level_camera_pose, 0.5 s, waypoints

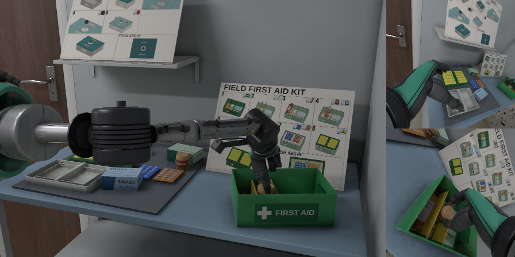R 179 435 906, 26 97 0, 1 0 100, 35, tips 15 21 124, 23 72 125, 6 71 125, -10 43 56, -22 42 51. L -569 218 1143, 80 55 -24, -33 7 -94, 96, tips 15 12 123, 21 -106 124, 4 -106 125, -13 -107 122, -28 -104 102. Base. Camera 507, 0 29 96, 100 1 0
R545609477526597500501500600035t500500500i500500500m500500500r500500500l500500500 L358554536580555476467507406096t500500500i500500500m500500500r500500500l500500500 B500500500

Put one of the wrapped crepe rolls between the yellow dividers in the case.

R545613476526597500501500600021t500508499i500497500m500496499l501499501
